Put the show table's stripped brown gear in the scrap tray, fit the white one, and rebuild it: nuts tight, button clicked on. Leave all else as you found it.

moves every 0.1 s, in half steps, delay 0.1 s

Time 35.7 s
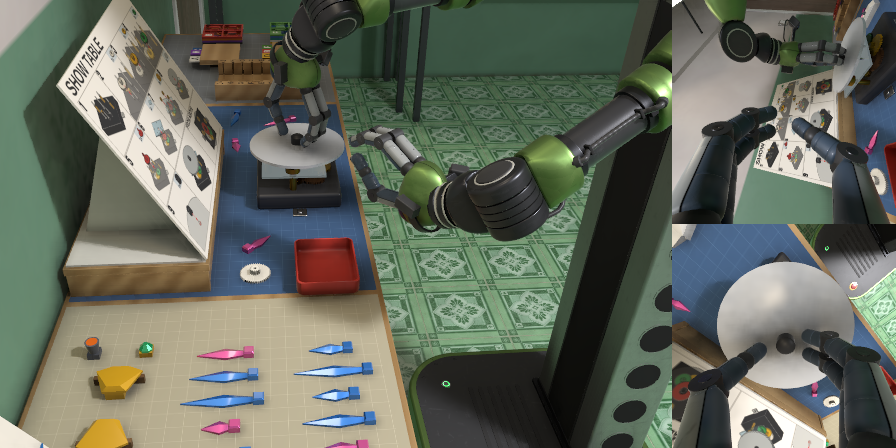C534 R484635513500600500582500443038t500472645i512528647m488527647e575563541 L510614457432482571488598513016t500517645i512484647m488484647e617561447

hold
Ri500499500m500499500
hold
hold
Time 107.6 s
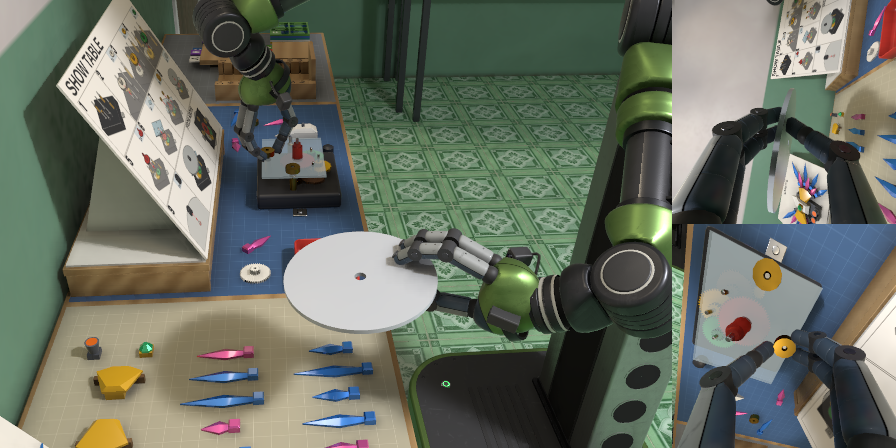C534 R472642512500600500421500438017t500482646i512516647m488515646e530545527 L521617400409483536484598507000t500509644i512493646m488494646e598563448

R500498500500362500500i500483493
R500498500500356500500t500523489
R500498500502356502500
R500498500502354502500
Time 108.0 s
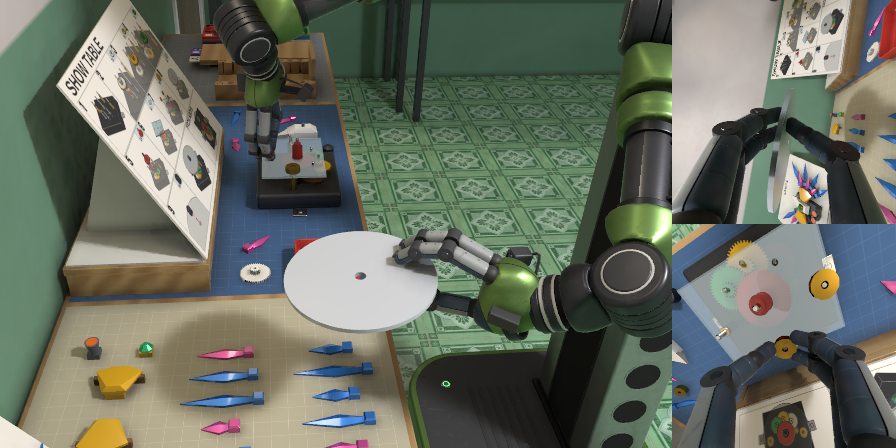C534 R472642512501600499484499401014t500483645i512515646m488514646e541552527 L522617400409483537484598507000t500509644i512493646m488494646e598563448

R500498500502354502500
R500496500502356502500
R502496500502368502500
R500496500499386504500
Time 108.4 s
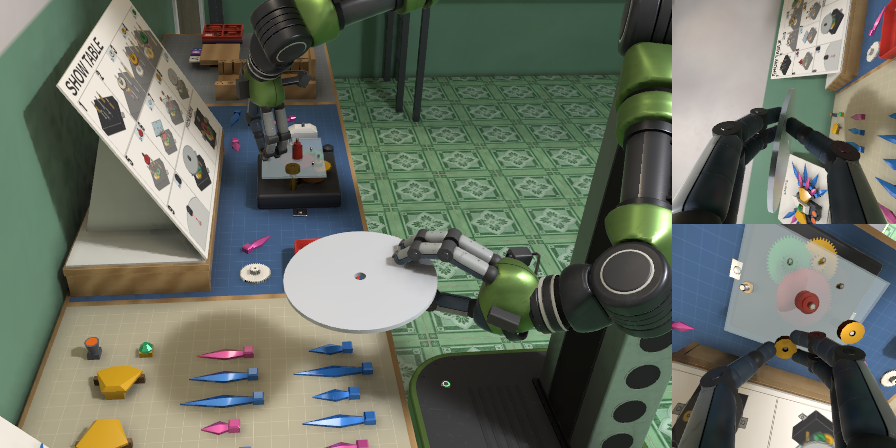C534 R471642512502600500562499422014t500484645i512515646m488514646e556559533 L521617400409483537484598507000t500509644i512493646m488494646e598563448

R500496500499416504500
R500496500499446504500t500517493i500487495m500488496
R500494500500480502500t500506498i500495499m500496499
R502494502500508502500t500499500i500501500m500501500
